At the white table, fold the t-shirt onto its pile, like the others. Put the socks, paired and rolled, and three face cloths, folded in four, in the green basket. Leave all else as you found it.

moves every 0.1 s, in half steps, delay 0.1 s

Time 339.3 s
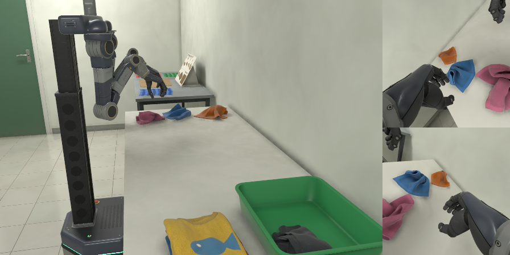C518 R450600699508600503589492545036t515521624i521572625m504572625r488573622l473575609e393604637 L438600768509600499401509514035t515478624i521428625m504428625r488427621l472425610e372604735

hold
hold
hold
R507498481 L503504488499498502500t500498500i500501500m500502500r500502500l500501500
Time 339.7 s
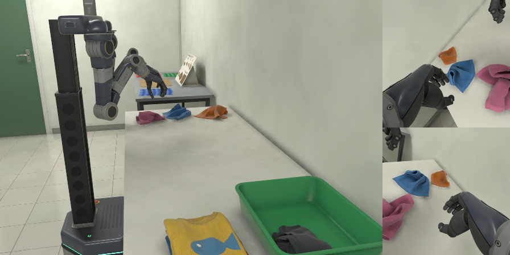C518 R450600699508600504589492545036t515521624i521572625m504572625r488573622l473575609e393604637 L438600768509600499401509514035t515478624i521428625m504428625r488427621l472425610e372604735

R518498457500502500500 L510508473501498503500t500497500m500501500l500502500
R523500441 L514510464502498504500t501488498i500505499m500503499
R527500435500502500500 L514514459501496506500t500498500i500501500m500501500
R532500428500502500500 L518518457500496507500t500491498i500505499m500504499
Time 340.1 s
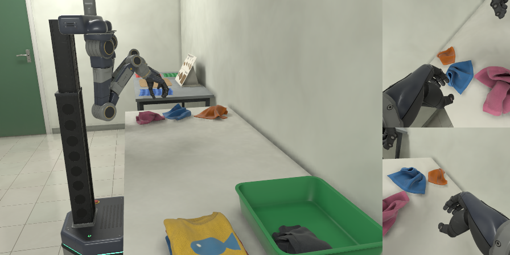C518 R453600691508600504589492544036t515521624i521572625m504572625r488573622l473575609e391604634 L440602764507600499401507513029t516474624i521430625m504429625r488429621l472427610e369604734

R534500424500504500500 L519522455500496507500t499506501i500499501m500500501
R536502421 L521528456500494507500
R539502416501504498500 L522530455500494507500
R540504414 L522532455500496507500
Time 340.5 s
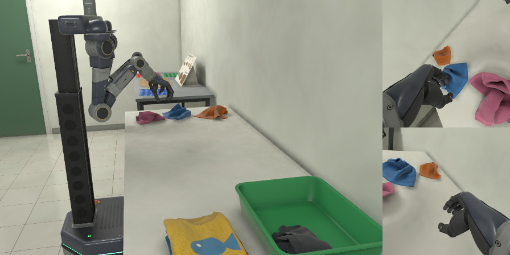C518 R461600675507600504590492542036t515521624i521572625m504572625r488573622l473575609e387604631 L444607754501600500400501509028t515474624i521431625m504431625r488429621l472427610e365603732

R540506414498504499500 L521536456500496507500
R542506415 L519540460500494507500
R541508417500504500500 L518542464500494507500
R539510420 L516544467501496506500
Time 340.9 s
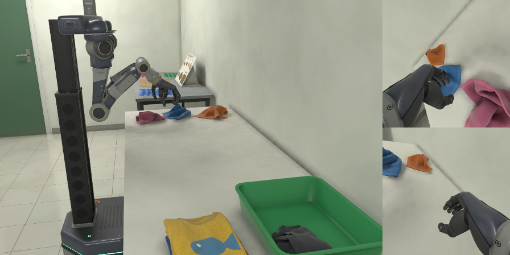C518 R471601655508600503591491540036t515521624i521572625m504572625r488573622l473575609e388604635 L449615744494600500400494505031t515476624i521430625m504430626r488429621l472427610e363603733

R538512425500502500500 L514544474501496506500
R534512432498502499500 L510542480500496507500
R530510438498504499500 L508540484500496504500
R526510448 L504536490500496504500
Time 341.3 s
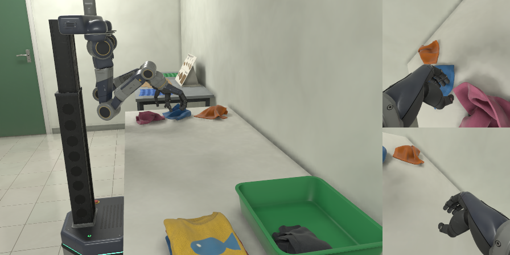C518 R480604639508600504592491538036t515521624i521572625m504572625r488573622l473575609e397604642 L452625738489599500401489502031t515476624i521430625m504430626r488429621l472427610e362603734

R522508457 L500530496
R512504474e525496513 L501516498500498500500
hold
L497498501500500500500
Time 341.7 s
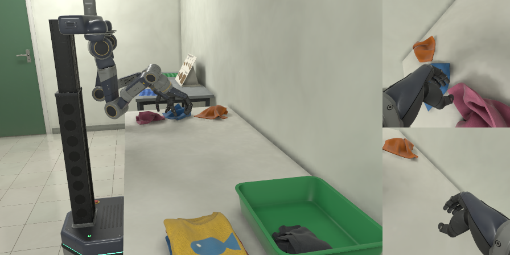C518 R485606629508600504593491537036t515521624i521572625m504572625r488573622l473575609e405603645 L453632737486599500401486499031t515476624i521430625m504430626r488429621l472427610e362603734

L497498501
hold
hold
R499500502
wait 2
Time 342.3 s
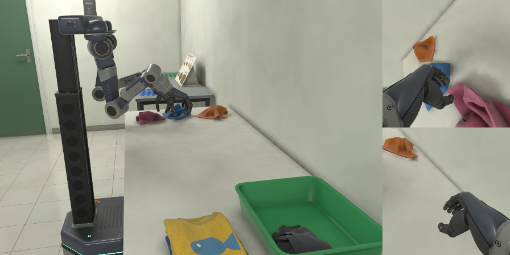C518 R485606629508600503593491537036t515521624i521572625m504572625r488573622l473575609e405603645 L453632737486599500401486499031t515476624i521430625m504430626r488429621l472427610e362603734

hold
L497512501
L497524501
L499530502
L499528502
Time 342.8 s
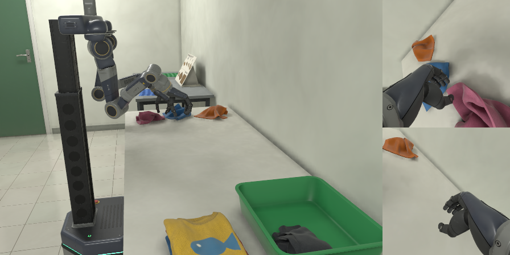C518 R485606629508600503593491537036t515521624i521572625m504572625r488573622l473575609e405603645 L453634737486599500401486499031t515476624i521430625m504430626r488429621l472427610e361603734

L497528501
L497526501
L497516501
hold
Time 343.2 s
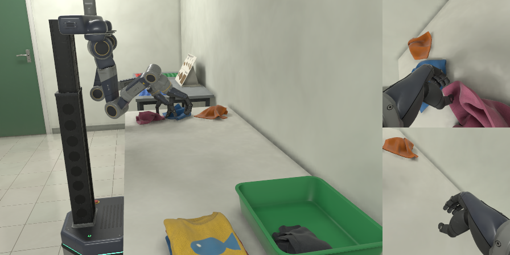C518 R484606629508600503593491537036t515521624i521572625m504572625r488573622l473575609e405603645 L453641737486599500401486499031t515476624i521430625m504430626r488429621l472427610e359602733

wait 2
L498500499
L498502499
L497502501
L497502501
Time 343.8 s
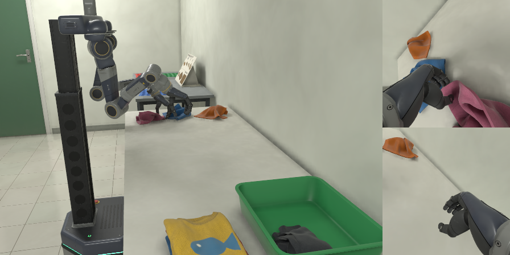C518 R485606629508600503593491537036t515521624i521572625m504572625r488573622l473575609e405603645 L453642737486599500401486499031t515476624i521430625m504430626r488429621l472427610e359602732

hold
L497502501
L497502501
L497502501
